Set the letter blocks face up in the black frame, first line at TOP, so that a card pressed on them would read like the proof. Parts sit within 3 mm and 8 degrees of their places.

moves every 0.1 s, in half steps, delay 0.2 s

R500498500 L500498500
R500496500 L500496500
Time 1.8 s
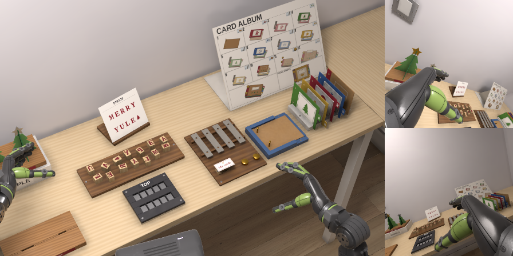C548 R565823489413539530514460591096t515488623i521606624m504606625r487607622l472604602e613887429 L405825512577527558560499420096t515512623i521394624m504394625r487393622l472396602e371874422

R500488500e500490500 L500488500e500490500
R500476500e498478499 L500476500e501478498
R500466500e498468499 L500466500e501466498
R500460500e500460500 L500458500e500460500
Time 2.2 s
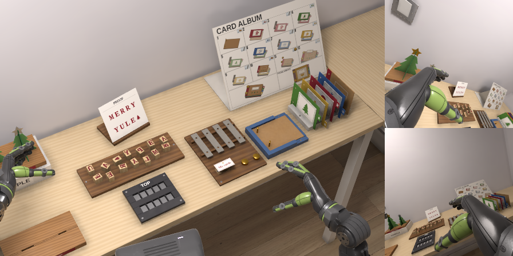C548 R565821489413539530514461591096t515488623i521606624m504606625r487607622l472604602e613886429 L405823512577527558560499420096t515512623i521394624m504394625r487393622l472396602e371873422

R500450500e504452501 L500450500e498454503
R500446500e506448502 L500448500e498452503
R500452500e503452502 L500452500e499454502
R500458500e500460500 L500458500e500458500
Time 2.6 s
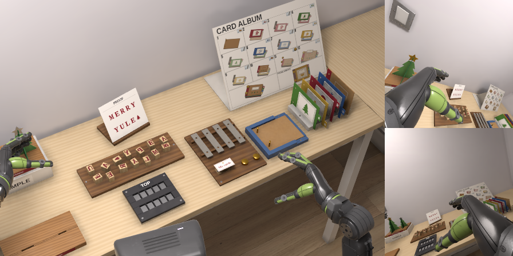C548 R565811489413539530514460591096t515488623i521606624m504606625r487607622l472604602e613876429 L405813512577527558560499420096t515512623i521394624m504394625r487393622l472396602e371864422

R500458500e500460500 L498458499e500460500
R499460497e498462499 L498460499e500462500
R499460497e500462500 L501460498e500460500
R500460500e500462500 L501460498e500462500
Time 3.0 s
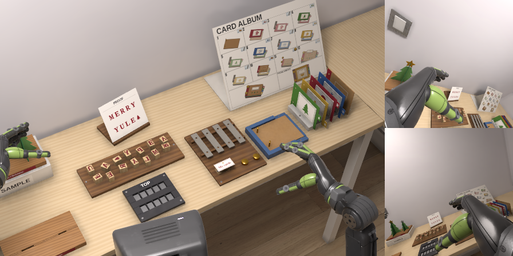C548 R565802489413539530514461591096t515488623i521606624m504606625r487607622l472604602e614866429 L405803512577528558560499420096t515512623i521394624m504394625r487393622l472396602e371854422

R500462500e497464501 L500462500e501464498
R500456500e500458500 L500456500e500458500
R500456500e500458500 L500456500e500458500
R501458498e500460500 L499458497e500460500
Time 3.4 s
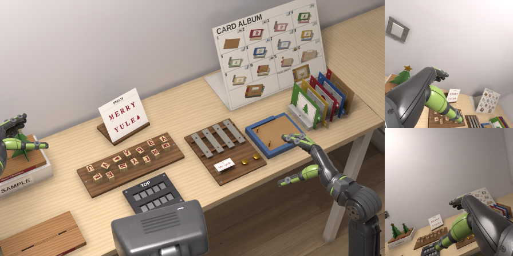C548 R565793489413539530514461591096t515488623i521606624m504606625r487607622l472604602e614858429 L405795513577527558560499420096t515512623i521394624m504394625r487393622l472396602e371846422

R501460498e498462499 L499460497e500462500
R499460497e498462499 L501460498e500460500
R499458497e500460500 L500456500e500458500
R500458500e500460500 L500458500e500460500
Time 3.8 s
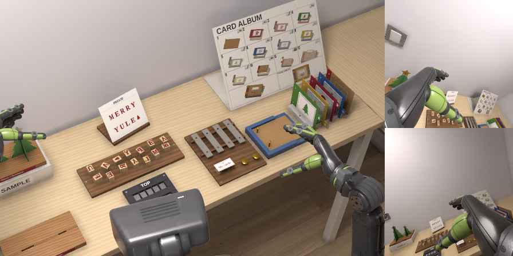C548 R565784489413539530514461591096t515488623i521606624m504606625r487607622l472604602e614848429 L405785512577528558560499420096t515512623i521394624m504394625r487393622l472396602e371836422

R500458500e500460500 L499460497e501460498
R499464497e496466499 L499464497e501464496
R499474497e492476497 L501472498e502472494
R501486498e494486498 L501484498e502484497
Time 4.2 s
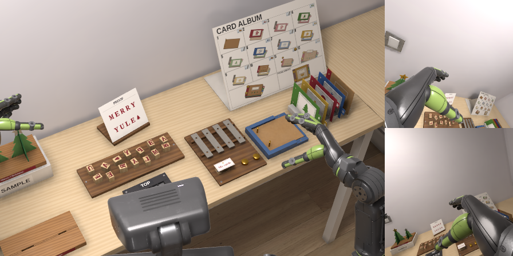C548 R565775489413539530514461591096t515488623i521606624m504606625r487607622l472604602e614839429 L405777513577528558560499420096t515512623i521394624m504394625r487393622l472396602e371827422

R501494498
hold
hold
hold
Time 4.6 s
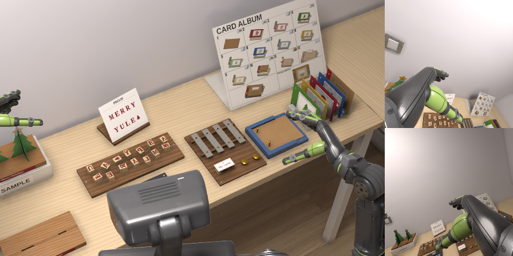C548 R565773489413539530514461591096t515488623i521606624m504606625r487607622l472604602e612836429 L405774513577528558560499420096t515512623i521394624m504394625r487393622l472396602e371823421

hold
B501498501
B504492506
R501498498 B509483514
B515474521
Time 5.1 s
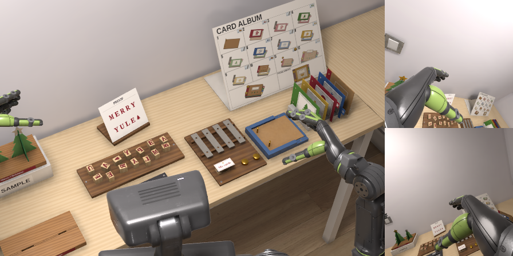C548 R565773490413539530514460591096t515488623i521606624m504606625r487607622l472604602e613836429 L405774512577527558560499420096t515512623i521394624m504394625r487393622l472396602e371823422

B520466527
B523459533
B527452539
B530448542
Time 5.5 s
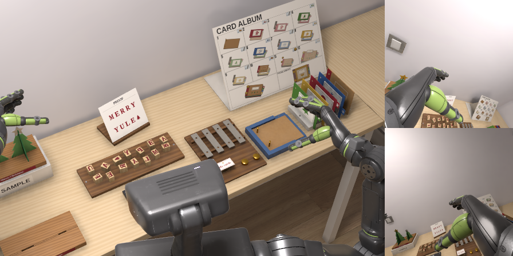C548 R570773502411539524507460592096t515488623i521606624m504606625r487607622l472604602e620836443 L409774514572527563566499425096t515512623i521394624m504394625r487393622l472396602e379823421

B532445544
L499500502 B533443546
B533444546
B532445545
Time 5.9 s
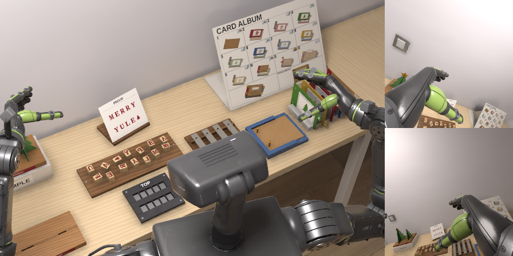C548 R576773527409539512495460592096t515488623i521606624m504606625r487607622l472604602e634836474 L415774518563527572575499434096t515512623i521394624m504394625r487393622l472396602e398823422

B531447543
B528452539
B524458533
B520465528
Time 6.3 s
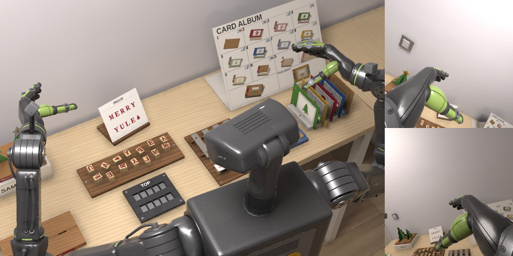C548 R580773554408539499483461590096t515488623i521606624m504606625r487607622l472604602e644836509 L422774523553528580584499445096t515512623i521394624m504394625r487393622l472396602e417824425

B515473522
B510481515
B505490508
hold
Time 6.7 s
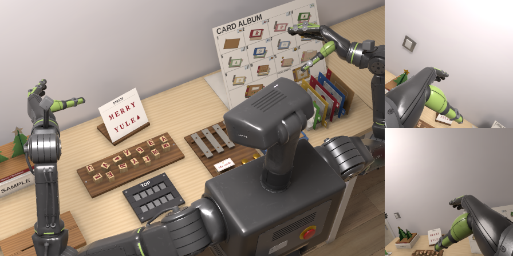C548 R580773570408539492475461589096t515488623i521606624m504606625r487607622l472604602e648836533 L425774527546528584588499452096t515512623i521394624m504394625r487393622l472396602e430824428

hold
hold
hold
hold
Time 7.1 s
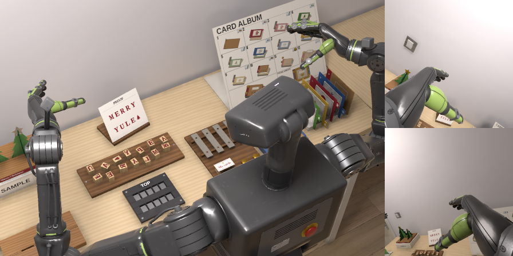C548 R579772571408539491475460588096t515488623i521606624m504606625r487607622l472604602e648836536 L424774526546527585588499453096t515512623i521394624m504394625r487393622l472396602e431824429

hold
hold
hold
hold
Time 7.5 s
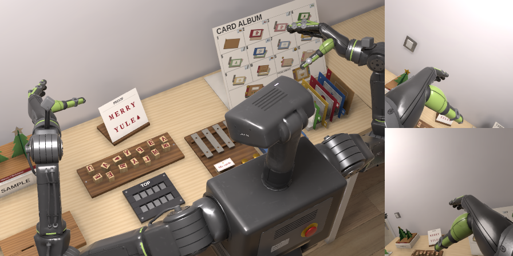C548 R580773572408539491475461588096t515488623i521606624m504606625r487607622l472604602e648836536 L425774526546528585588499453096t515512623i521394624m504394625r487393622l472396602e431823429

Lm500502500
Li498500500m500519499r500511501l500502501
Li496500500m500544485r500542494l502524507
Li495500500m502555462r502563467l506554496
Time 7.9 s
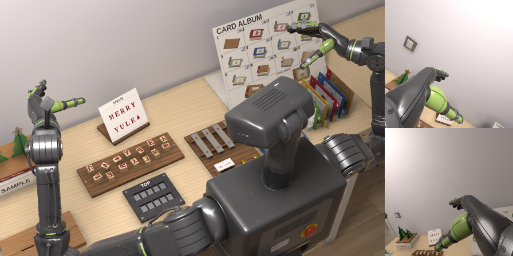C548 R580773571408539491475461588096t515488623i521606624m504606625r487607622l472604602e648836536 L425774526546527585588499453096t515512623i521394624m504396625r487393622l472396602e431823429

Lm502540457r503550448l507561468
Li498500500m502517470l505538455
Lm501504487l501511465
Lm500501494l500500486
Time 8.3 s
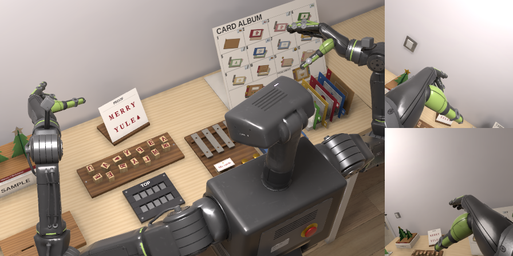C548 R580773571408539491475461588096t515488623i521606624m504606625r487607622l472604602e648836536 L425774526546527585588499453072t515512623i516396624m506455585r490460580l478459586e431823429

Lt500499500i500501500m500500495r500499495l500499494
L504498501t500488501i500511501
L508500503497502501500t500486501i500513501
L516502509493504503500t500485501i500515501r500500499
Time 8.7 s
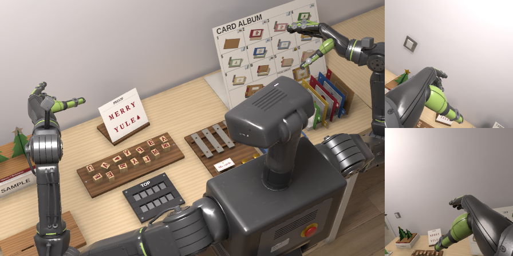C548 R580773571408539491475461588096t515488623i521606624m504606625r487607622l472604602e648836536 L425774526546528585588499453070t515511623i515396624m506456575r490460568l478462561e431823429

L524508514491506506500t500487500i500514500
L534518521489508509500t500487500i500513500
L541526526486510510500t500487500i500512500
L542536527484510509500t500489500i500512500
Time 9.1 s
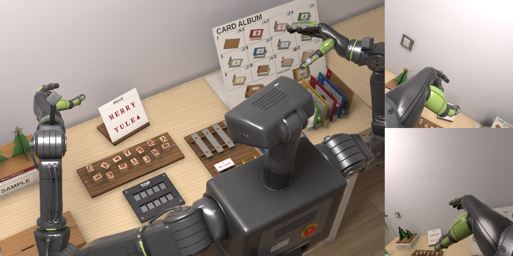C548 R580773571408539491475461588096t515488623i521606624m504606625r487607622l472604602e648836536 L429776529548534581586499449041t515492624i516416625m506456574r490460566l478461560e431822431

L542542527485510511500t500491500i500505500
L542546527485512511500t500493500i500505500
L543550525485512511500t500498500
L543554525486510510500t500501500i500501500
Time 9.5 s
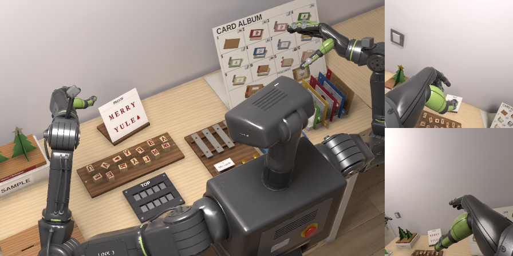C548 R580773571408539491475461588096t515488623i521606624m504606625r487607622l472604602e648836536 L438785535551547573582500443022t515479624i516427625m506456574r490460566l478461560e430821435

L542558527486510510500t500492498i500509498m500500499r500500499l500499499
L542560527486510513500t500499500i500501500m500500501r500501500
L542562527486510513500t501491498i501508498m500500499r500500499
L542566527486510513500t500502501i499497501m500500501r500500501l501500501
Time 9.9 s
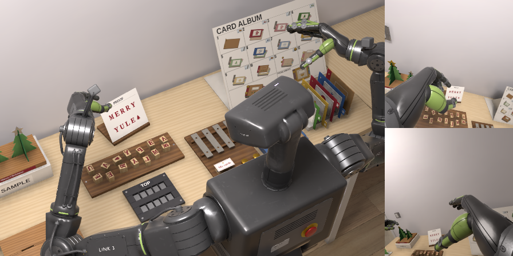C548 R580773571408539491475461588096t515488623i521606624m504606625r487607622l472604602e648836536 L448799541552558562577499436014t515474624i516433625m506457574r490460566l478461559e431823440

L542570527486512513500
L543572525486510513500
L543572525488510514500
L542574527488510514500t500501500
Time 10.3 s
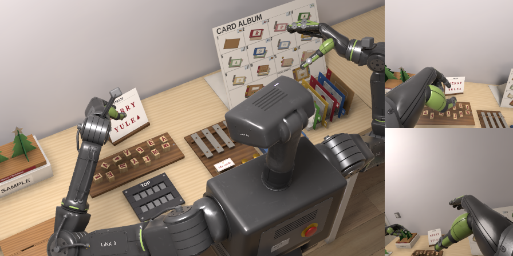C548 R580773572408539491475461588096t515488623i521606624m504606625r487607622l472604602e648836536 L457815548551570551571499430015t515474624i515431625m506457574r490460567l479461560e433827445

L542578527488510514500
L544580528488510514500r500500499
L544584528488510514500
L542584527490510515500
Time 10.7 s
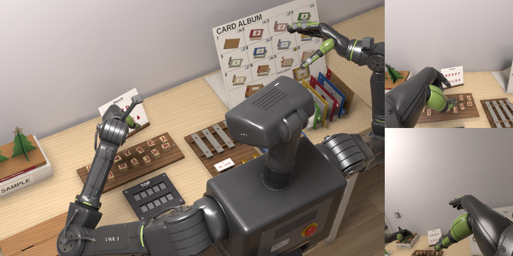C548 R580773572408539491475461588096t515488623i521606624m504606625r487607622l472604602e648836536 L467833554547579540566500425017t515475624i515431626m506457574r490460567l479461560e438833452

L543586525490510515500
L542588524490510515500
L536588522491508513500
L527582517494506508500
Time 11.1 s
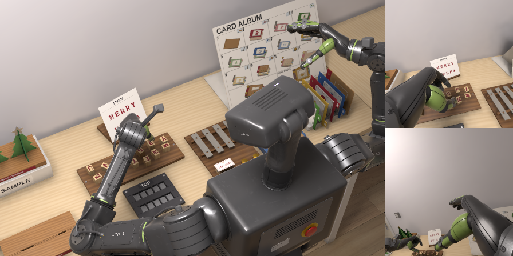C548 R580773572408539491475461588096t515488623i521606624m504606625r487607622l472604602e648836536 L476853560540587529559499419017t515475624i515431626m506457574r490460566l479461560e444839458

L516566509498504506500
L506548502e509510497
L503530499
L499514497500500500500
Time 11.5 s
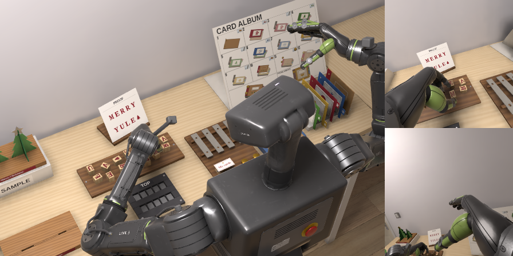C548 R580773572408539491475461588096t515488623i521606624m504606625r487607622l472604602e648836536 L481870563536590523556500417017t515475624i515431626m506457574r490460566l479461560e450845461

hold
hold
hold
hold
hold
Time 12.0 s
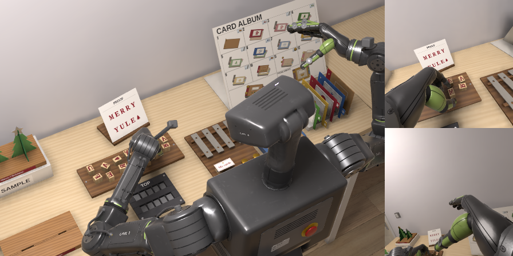C548 R580773572408539491475461588096t515488623i521606624m504606625r487607622l472604602e648836536 L482873563535591523555500417017t515475624i515431626m506457574r490460566l479461560e450846461

L498494496
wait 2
L498500499
L494508505500498500500
L490516510499496497500
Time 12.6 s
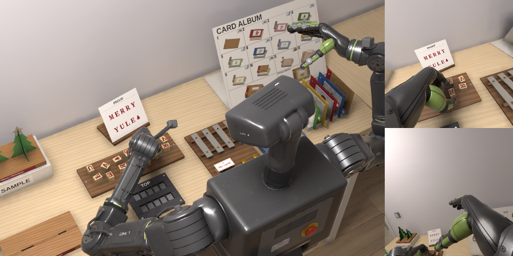C548 R580773572408539491475461588096t515488623i521606624m504606625r487607622l472604602e648836536 L481872563535591523556500417017t515475624i515431626m506457574r490460566l479461560e450845460

L490522510499496497500
L493526507
L496524502
L498518499
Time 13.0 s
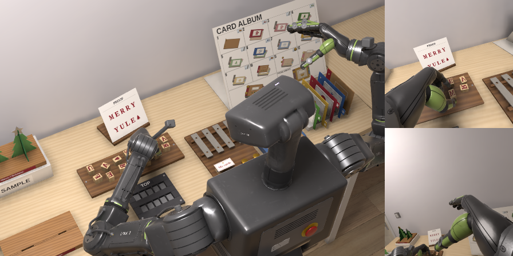C548 R580773572408539491475461588096t515488623i521606624m504606625r487607622l472604602e648836536 L480876565536590524557499418017t515475624i515431626m506457574r490460566l479461560e451846461

L499512497
L499510497
L499506497
hold
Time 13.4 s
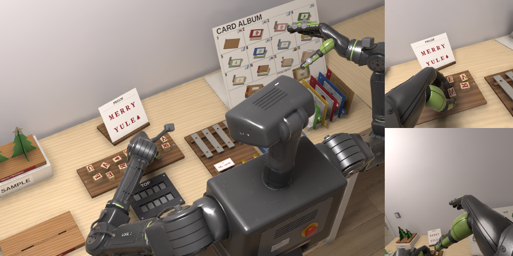C548 R580773572408539491475461588096t515488623i521606624m504606625r487607622l472604602e648836536 L479881566536590524557499418017t515475624i515431626m506457574r490460566l479461560e453848461

hold
Lt500495500i500506500
hold
Lt500495500i500506500
Lt500499499i500503499
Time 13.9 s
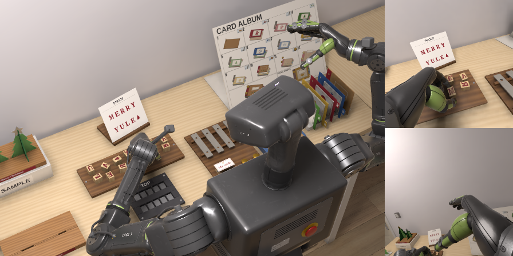C548 R580773572408539491475461588096t515488623i521606624m504606625r487607622l472604602e648836536 L479882566536590524557499418015t515475624i515432626m506457574r490460566l479461560e453848460

Lt500494498i501507498m500500499r500500499l500500499
Lt501489497i502511497m500500497r500500497l500500497
Lt501487497i502512497
L499490497m500500497r500500497l501500497
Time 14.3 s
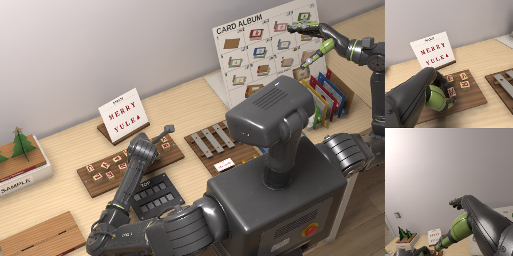C548 R580773572408539491475461588096t515488623i521606624m504606625r487607622l472604602e648836536 L479882566536590524557499418011t515472624i515436625m506457574r490460565l479461559e453848460

L499480497m500500497r500500497l501500498
L498468499m500500497r500500497l501500498
L501462496m500500497r500500497l500500498
L503466485500502500500
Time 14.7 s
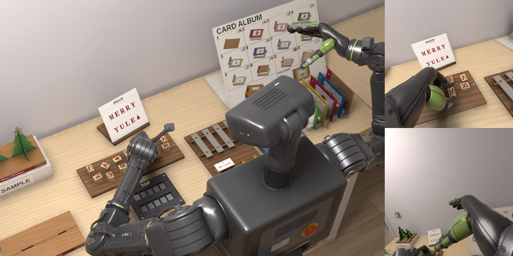C548 R580773572408539491475461588096t515488623i521606624m504606625r487607622l472604602e648836536 L479879566536590524557499418010t515471624i515436626m506456570r490460561l479461556e452848461

L506478467m500500497r500499497l500500498
L511488435500506500500
L517492409500508500500m500500497l500499498e471498429
L519498399500508500500m500500497r499499499e471494422
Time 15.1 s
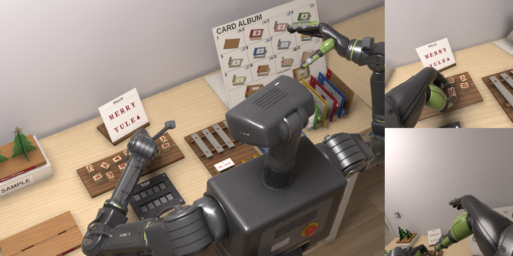C548 R580773572408539491475461588096t515488623i521606624m504606625r487607622l472604602e648836536 L481873561536590524556499417010t515471624i515436626m506456567r491460558l479460553e450846459

L520504404500510500500
L516510428
L509514455500504500500m500499499r500499499l500499499
L505518479
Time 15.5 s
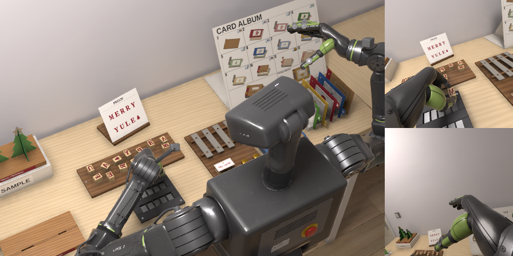C548 R580773571408539491475461588096t515488623i521606624m504606625r487607622l472604602e648836536 L485873540537590522551500414010t515471624i515436626m507456563r490459557l479459552e445845443

L502518494498502499500
L498516499
L498512499
hold
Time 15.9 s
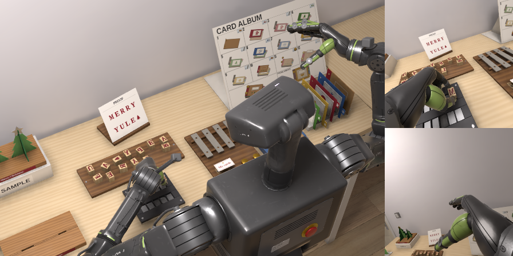C548 R580773572408539491475461588096t515488623i521606624m504606625r487607622l472604602e648836536 L486877536538590521550499413011t515471624i515436626m507455563r490458556l478459551e445846437

hold
hold
L499502497
L498506499502498501500
L498508499502496501500
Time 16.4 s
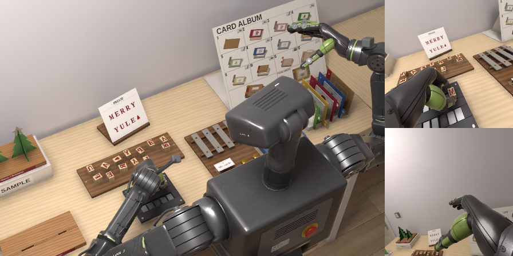C548 R580773571408539491475461588096t515488623i521606624m504606625r487607622l472604602e648836536 L486879536538590520550499413011t515471624i515436626m507455563r490458556l478459551e445846436

L501510498
L499510497
L499510497
L498508499502500501500
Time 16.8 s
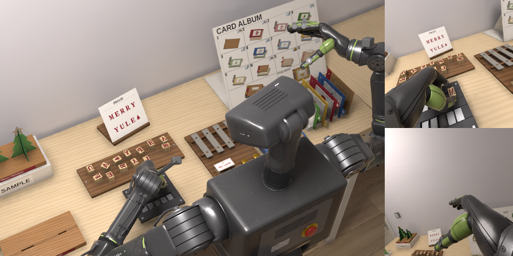C548 R580773572408539491475461588096t515488623i521606624m504606625r487607622l472604602e648836536 L486881537537590522551500414011t515471624i515436626m507455563r490458556l478459551e446847436

L498504499
L499502497
hold
hold
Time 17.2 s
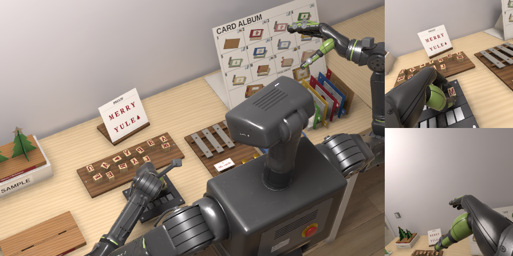C548 R580773571408539491475461588096t515488623i521606624m504606625r487607622l472604602e648836536 L486883537536590522551500414011t515471624i515436626m507455563r490458556l478459551e447848435

L499498497t501493498i501507498r500499500
Lt500499500i500501500r500499500
L500496500t500502500i500498500r500501500
L500494500t500504500i500496500r500501500
L499492497t500504500i500496500
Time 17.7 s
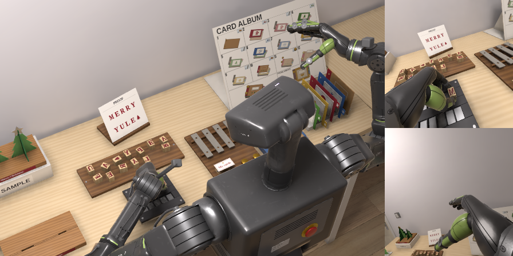C548 R580773572408539491475461588096t515488623i521606624m504606625r487607622l472604602e648836536 L486883536536590522551500414011t515472624i515436626m507455563r490457556l478459551e447848435

L499486497i500496500m500500501
L498478499t500501500i500498500m500501505r500502503l501502503
L496470499m500502507r500501506l500502505
L486468500m500501507l500501504
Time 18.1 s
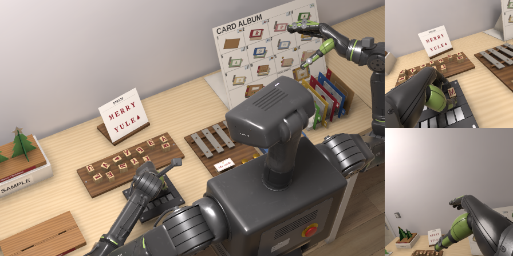C548 R580773572408539491475461588096t515488623i521606624m504606625r487607622l472604602e648836536 L486881536536590522551500414018t515476624i515431626m507455563r490458556l478459551e447848435

L470470501m500500506r500500503l500500502
L440476502500498500500m500499504r500500502l500500502
L413484506499496502500m500500502r500500502
L402490508m500500502r500500502e467454484
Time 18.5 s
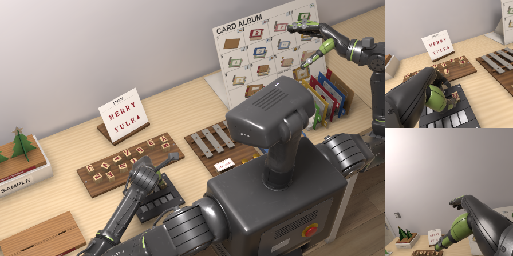C548 R580773572408539491475461588096t515488623i521606624m504606625r487607622l472604602e648836536 L482875537536590522551501414018t515476624i515430626m507457571r490460562l478460556e444845436

L402496508500498500500r500500502l501500502
L401500506499498502500r500500502
L408504507499496502500
L432508504l500500501
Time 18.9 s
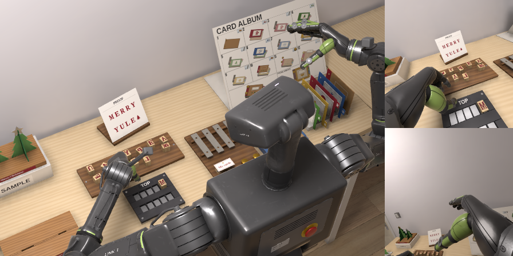C548 R580773571408539491475461588096t515488623i521606624m504606625r487607622l472604602e648836536 L462873539535591522553500415018t515476624i515430626m507457574r490460564l478461558e438836433

L457512502
L481508499
hold
hold
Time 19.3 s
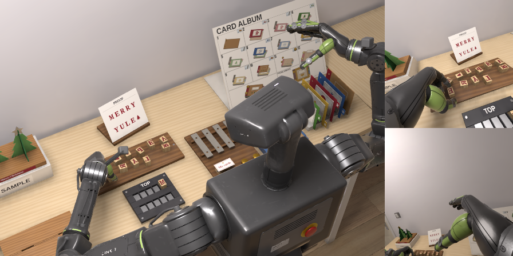C548 R580773571408539491475461588096t515488623i521606624m504606625r487607622l472604602e648836536 L446875540534591522555500416018t515476624i515430626m507457574r490460566l479461559e436832432

hold
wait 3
L503500499
hold
hold
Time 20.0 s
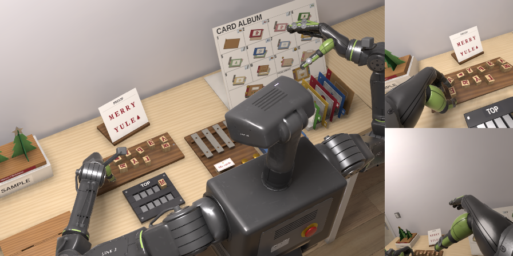C548 R580773571408539491475461588096t515488623i521606624m504606625r487607622l472604602e648836536 L446876540534591522555500416018t515476624i515430626m507457574r490460566l479461559e436832432

hold
L495500504499500502500
L492504509
L493508507
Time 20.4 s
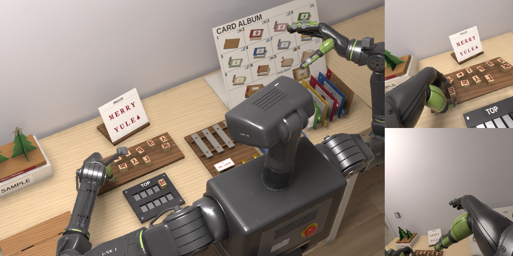C548 R580773571408539491475461588096t515488623i521606624m504606625r487607622l472604602e648836536 L446876540534591522555500416018t515476624i515430626m507457574r490460566l479461559e436833432

L497510505
L499512502
L498514499
L499514497
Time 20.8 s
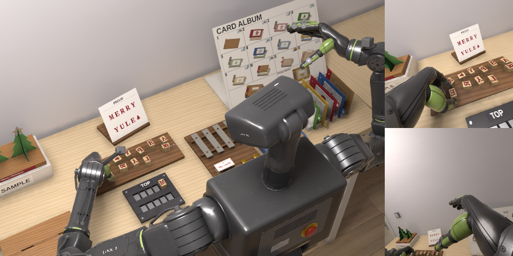C548 R580773572408539491475461588096t515488623i521606624m504606625r487607622l472604602e648836536 L444878542534592522555500416018t515476624i515430626m507457574r490460566l479461559e436834434

L501512498
hold
L499500497
Lt500495500i500506500
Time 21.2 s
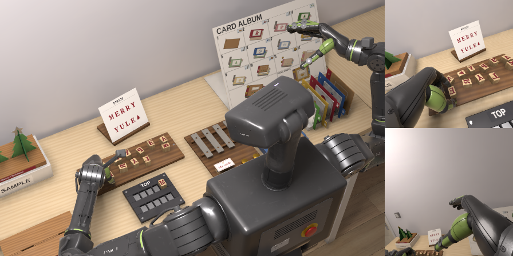C548 R580773571408539491475461588096t515488623i521606624m504606625r487607622l472604602e648836536 L444882542534592522555500416018t515476624i515430626m507457574r490460566l479461559e437835434

hold
Li500507499
Lt500499500i500503499
Lt500496499i500506498m500500499
